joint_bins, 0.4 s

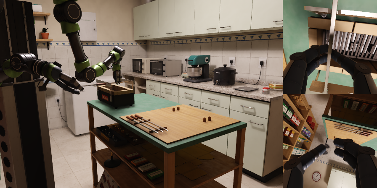R joints -11 -29 141 1 -35 -133, 439 -82 288, 53 59 -60, -84 41 -34, 15, tips 0 -17 145, 12 16 146, -12 16 147. L joints 82 9 111 -33 -104 -122, 94 651 194, 10 -5 -99, -88 46 -11, 1, tips 0 9 144, 12 -9 146, -12 -9 146. Torso joints 792. Base. Camera 1097 -708 440, -49 85 -20, 87 50 -2

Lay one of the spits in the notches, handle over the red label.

128 128 128 128 128 128 32 128 128 128 128 128 128 128 128 128 128 128 128 128 128 128 11 128 146 137 128 110 136 128 110 137 128 128 128 128
